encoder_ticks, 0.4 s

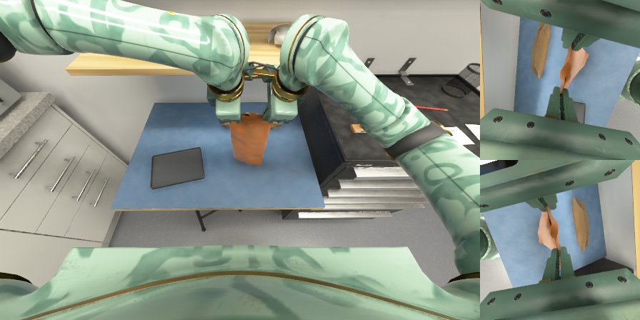R joints 70 25 -55 119 108 -137 34, 464 -74 1075, 37 15 -92, 93 0 37, 5. L joints 112 19 -102 110 106 -88 29, 463 15 1074, 37 -8 -93, -93 1 -37, 4. Torso joints 359. Base. Head 0 58. Camera 128 0 1381, 53 0 -85, 0 -100 0
2842,2333,1421,3398,3278,495,2433,5,3327,2259,883,3303,3252,1044,2376,4,359,0,0,2048,2047,2708

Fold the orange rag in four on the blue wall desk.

2843,2337,1414,3408,3290,497,2441,6,3330,2257,878,3317,3254,1042,2395,0,359,0,0,2048,2047,2708
